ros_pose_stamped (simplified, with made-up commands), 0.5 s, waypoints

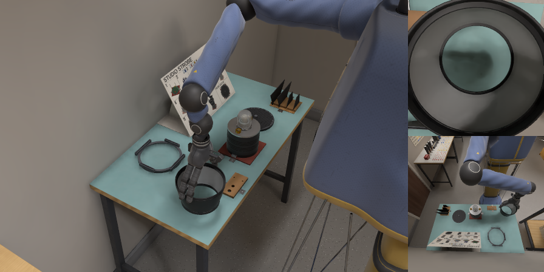R 553 47 913, 1 0 -100, 1 100 0, 152, tips 0 -101 171, 15 100 173, -15 100 173. Base. Camera -36 996 2070, 40 -65 -65, -85 -52 0
pose: {position: {x: 0.5526, y: 0.0474, z: 0.9133}, orientation: {x: 0.004, y: 1.000, z: 0.001, w: 0.003}}
gripper: {position: 0.1523}
thumb: {thumb_x: 0.0000, thumb_y: -0.1005, thumb_z: 0.1715}
index: {index_x: 0.0152, index_y: 0.0997, index_z: 0.1726}
middle: {middle_x: -0.0152, middle_y: 0.1000, middle_z: 0.1725}
base: {forward: 0.0000, left: 0.0000, turn_left: 0.000}

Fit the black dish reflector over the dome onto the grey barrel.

pose: {position: {x: 0.5585, y: -0.0730, z: 0.9870}, orientation: {x: 0.002, y: 1.000, z: 0.003, w: -0.004}}
thumb: {thumb_x: 0.0000, thumb_y: -0.0644, thumb_z: 0.1828}
index: {index_x: 0.0152, index_y: 0.0718, index_z: 0.1823}
middle: {middle_x: -0.0152, middle_y: 0.0701, middle_z: 0.1825}
base: {forward: -0.0002, left: 0.0007, turn_left: 0.001}
